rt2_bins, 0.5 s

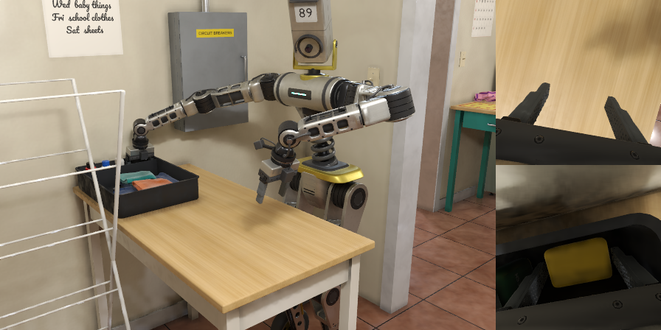R 456 -641 33, 0 -22 -97, -100 0 0, 91. L 421 218 156, 2 -35 -94, -100 -6 0, 80. Base. Camera 1257 1225 631, -57 -77 -28, -80 60 -1

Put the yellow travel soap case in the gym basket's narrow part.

0 128 128 141 128 128 128 45 128 128 128 128 128 128 70 128 128 128
